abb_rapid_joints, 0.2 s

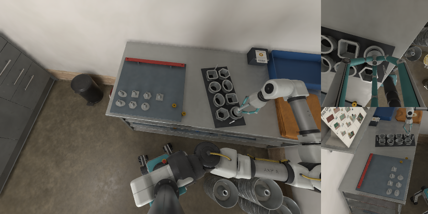R joints 83 129 -74 108 -81 92 12, 189 -615 87, 0 0 -100, -85 53 0, 14, tips 0 -12 199, 11 6 200, -12 8 199. Torso joints 275. Base. Camera 112 -33 913, 33 -13 -93, -38 -92 -1
MoveAbsJ [82.8,128.6,-74.2,107.7,-80.8,92.4,12.4], vmax, fine, tool0;
g_MoveTo 13.6;
Set_thumb [0.0,-12.2,199.4];
Set_index [11.3,6.4,199.6];
Set_middle [-12.3,7.7,199.1];
Set_torso [274.6];
Set_base [0.0,0.0,0.0];

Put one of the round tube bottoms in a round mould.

MoveAbsJ [82.9,128.2,-77.3,107.9,-81.9,89.6,12.5], vmax, fine, tool0;
g_MoveTo 0.0;
Set_thumb [0.0,-1.9,196.1];
Set_index [-1.9,-3.0,194.5];
Set_middle [0.2,-0.4,193.7];
Set_base [0.1,-0.1,0.0];
